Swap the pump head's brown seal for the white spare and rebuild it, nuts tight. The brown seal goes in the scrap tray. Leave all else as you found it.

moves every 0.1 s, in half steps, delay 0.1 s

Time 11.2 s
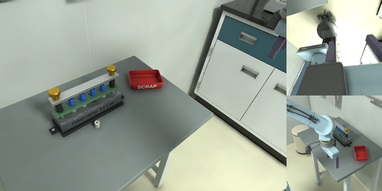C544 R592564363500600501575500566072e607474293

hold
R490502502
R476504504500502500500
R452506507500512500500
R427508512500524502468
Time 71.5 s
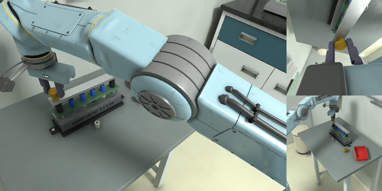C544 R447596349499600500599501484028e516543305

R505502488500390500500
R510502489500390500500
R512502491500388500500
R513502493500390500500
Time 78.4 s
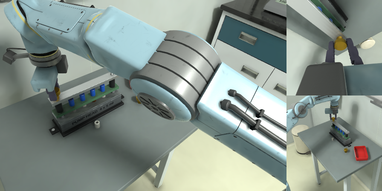C544 R450596351499600500523500403028e516541304

R492496492500396500500
R493496489500396500500
R495496489500396500500
R497498488500396500500
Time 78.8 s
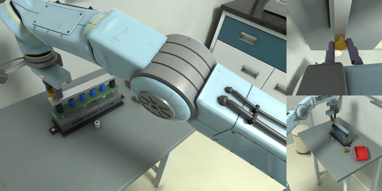C544 R447596350499600500590501456028e516543305

R501498487500390500500
R503498487500390500500
R505498488500392500500
R510498489500392500500
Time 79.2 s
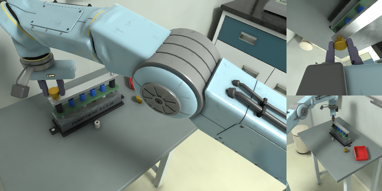C544 R447596347499600500593501536028e517539304

R510498491500390500500
R513498493500390500500
R514498497500392500500
R514498499500392500500
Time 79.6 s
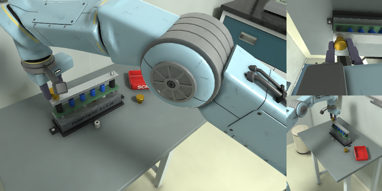C544 R449596345499600500546501589028e519534305

R515498503500392500500
R515498504500394500500
R514498507500394500500
R513498509502396500500
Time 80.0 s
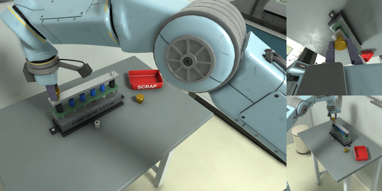C544 R452596345499600500457500590028e524529309

R511498512502396500500
R507498513500398500500
R505498513500400500500
R503498514500406500500e512510524
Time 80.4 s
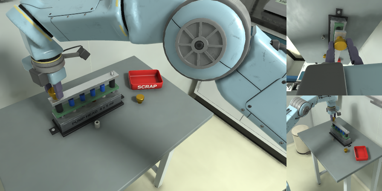C544 R453596346499600500410500543028e526529312

R501498512500418500500e510514522
R500498508500438500512e506512515
R499498506500468500500
hold
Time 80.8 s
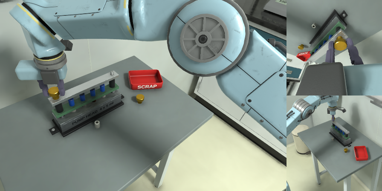C544 R454595349499600500401499483030e528531316

R500502498
hold
hold
hold
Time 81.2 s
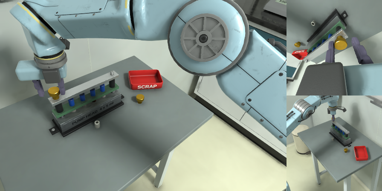C544 R454595349499600500402499479041e528532316

hold
hold
R500502500
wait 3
R505500497500526500500
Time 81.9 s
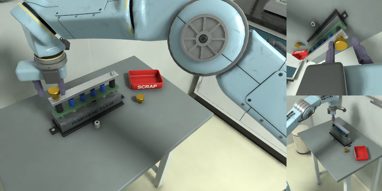C544 R454596349499600500402499479041e528532316

R508500492500556500500
R505500488500580500500e497478478
R499500486500594500500
R494498485500600500500
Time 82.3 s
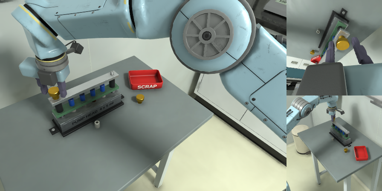C544 R455596347499600500403500525041e528529314

R493500487500600500500
R489500488500604500500
R485500489500604500500
R484500494502606500500
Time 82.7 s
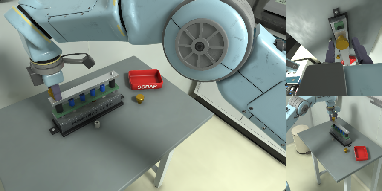C544 R452595344499600500456500590041e524528308

R485500496502608500500
R483500498500610500500
R483500504498610500500
R483502506500608500500
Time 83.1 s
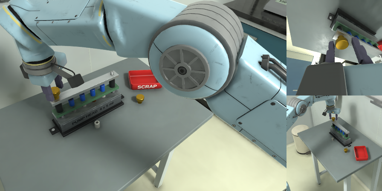C544 R449595344499600500527500596041e521531305

R485502508500608500500
R488500511500608500500
R492500516500610500500
R494500516500610502500
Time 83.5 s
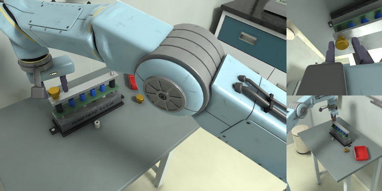C544 R446596346499600500593501536041e516541304

R497500515501606504500
R500498516499604504500
R504500517499604504500
R508502517499606502500
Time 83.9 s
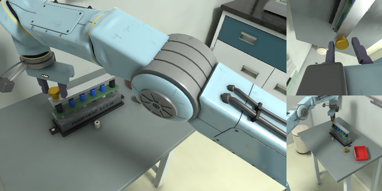C544 R446596350497600501591503459041e516543305

R511500512498606500500
R513500511498608499500
R514500509498608499500
R515500504498608499500
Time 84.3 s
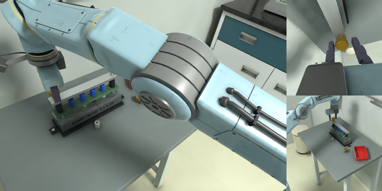C544 R449596352499600501532501405041e516542305

R516500500498606500500
R514500497498598500482
R511498493500580500500
R506500492500560500500
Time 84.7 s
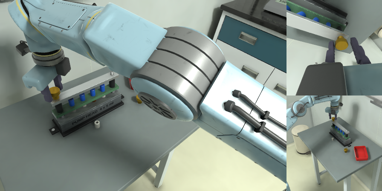C544 R452596351499600499462499407030e516538301

R503500497500532500500
hold
hold
R496500501500472500490
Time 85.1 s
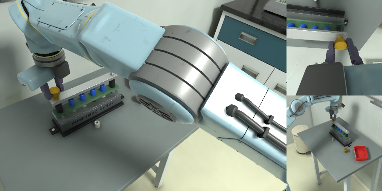C544 R452596351499600500449499414029e515537299

R492500502500442500500
R490500502500418500500
R488500501500404500500
R487500499500398500500
